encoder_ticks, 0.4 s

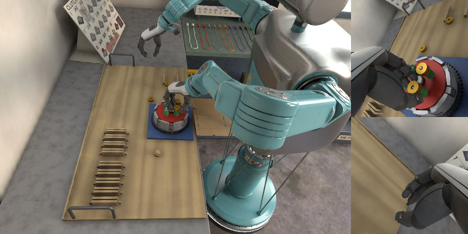R joints 112 62 -105 116 62 -64 62, 537 -270 969, 0 0 -100, 100 1 0, 26, tips 15 26 125, 24 68 125, 6 67 125. L joints 126 35 -119 131 59 -49 72, 430 61 961, 1 1 -100, -79 62 0, 21, tips 15 -28 125, 24 -65 126, 6 -64 125. Torso joints 262. Base. Camera 508 676 1552, -8 -69 -72, -100 4 8
3326,2748,857,3368,2751,1320,2757,26,15,26,125,24,68,125,6,67,125,3481,2442,693,3535,2723,1495,2869,21,15,-28,125,24,-65,126,6,-64,125,262,0,0,2048

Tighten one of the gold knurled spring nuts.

3327,2749,858,3368,2753,1319,2756,26,14,27,125,24,68,125,6,68,125,3478,2421,706,3546,2705,1431,2966,27,15,-26,125,24,-68,126,6,-66,125,261,0,0,2048
